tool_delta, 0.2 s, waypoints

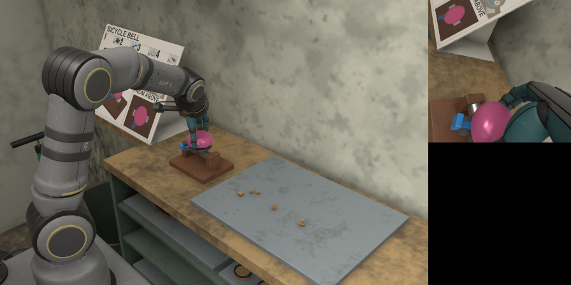R -59 545 1030, 0 100 -1, 23 1 97, 59, tips 13 5 104, 17 76 105, 3 77 105. Base. Camera 634, -1 48 88, 100 3 0

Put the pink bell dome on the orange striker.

R501501501500500550486t500501500i500498500m500499500 B500500500
